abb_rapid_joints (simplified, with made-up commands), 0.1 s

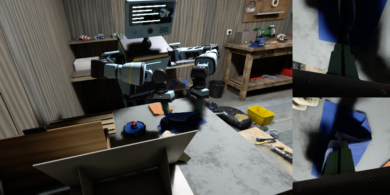R joints 133 27 -104 91 -86 72 122, 581 -103 89, 17 9 -98, -83 -52 -20, 2. L joints 131 22 -105 83 -84 76 -37, 592 105 68, 10 -1 -99, -99 11 -10, 3. Torso joints 362. Base. Camera 1285 -496 558, -84 34 -42, 40 91 -7
T_ROB_R: MoveAbsJ [133.0,27.0,-104.5,91.2,-85.5,72.0,121.8], v10, fine, tool0;
T_ROB_R: g_MoveTo 2.0;
T_ROB_L: MoveAbsJ [130.6,22.3,-105.3,83.1,-83.7,76.5,-36.7], v10, fine, tool0;
T_ROB_L: g_MoveTo 2.6;
Set_torso [362.0];
Set_base [0.0,0.0,0.0];

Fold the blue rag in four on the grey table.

T_ROB_R: MoveAbsJ [131.1,25.7,-104.7,87.3,-85.1,71.4,126.3], v200, fine, tool0;
T_ROB_R: g_MoveTo 4.8;
T_ROB_L: MoveAbsJ [129.3,21.6,-105.5,81.1,-84.5,75.4,-37.8], v80, fine, tool0;
T_ROB_L: g_MoveTo 5.3;
